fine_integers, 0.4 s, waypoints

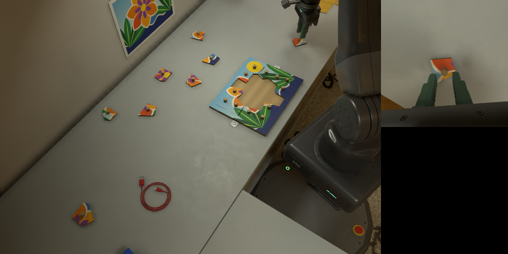R -273 -432 50, -1 0 -100, -50 -87 0, 25. Base. Camera 653 114 937, -30 -47 -83, -77 63 -8
-27345,-43208,5004,30307,-8148,-82,2464,0,0,0

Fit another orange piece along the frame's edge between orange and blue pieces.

-27321,-43223,2233,30306,-8157,-86,2464,-13,12,2
